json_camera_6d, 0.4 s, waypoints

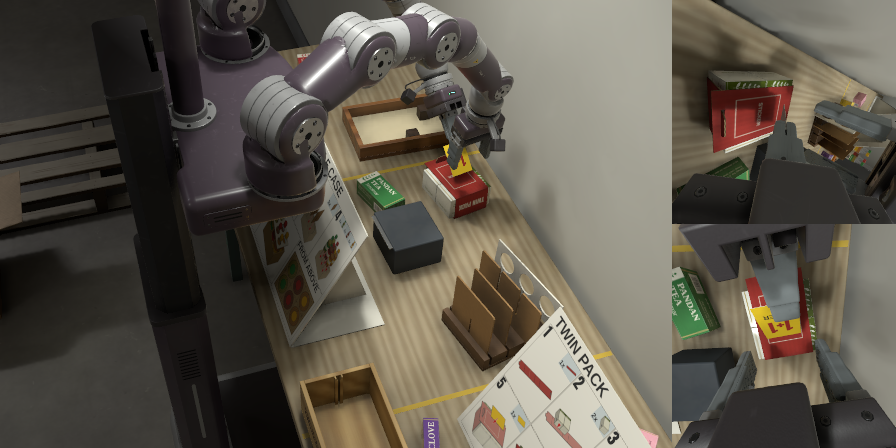R 283 -145 1797, -7 59 81, 90 -32 31, 70. L 268 -175 1845, 33 94 5, 31 -5 -95, 0. Base. Camera 1316, 0 -70 -71
{"right": {"position": [0.283, -0.145, 1.797], "rotation": [-0.440, -0.745, 0.501, 0.895, -0.318, 0.313], "gripper": 0.070}, "left": {"position": [0.268, -0.175, 1.845], "rotation": [0.892, -0.326, 0.312, 0.312, -0.054, -0.949], "gripper": 0.000}, "base": [0.000, 0.000, 0.000]}

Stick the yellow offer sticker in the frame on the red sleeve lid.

{"right": {"position": [0.284, -0.145, 1.797], "rotation": [-0.440, -0.745, 0.501, 0.895, -0.318, 0.313], "gripper": 0.065}, "left": {"position": [0.269, -0.172, 1.846], "rotation": [0.894, -0.323, 0.310, 0.310, -0.054, -0.949], "gripper": 0.004}, "base": [0.000, 0.000, 0.000]}
